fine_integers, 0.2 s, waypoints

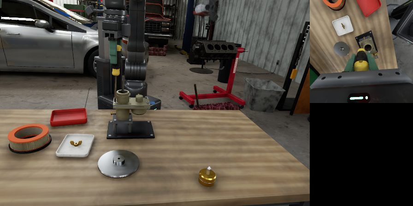R 318 -370 291, 0 0 -100, -50 87 0, 32. Base. Camera 863 -846 439, -56 73 -39, 77 63 7
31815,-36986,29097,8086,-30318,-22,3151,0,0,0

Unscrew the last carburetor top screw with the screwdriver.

31758,-36894,28507,7425,-30488,52,2183,8,12,0
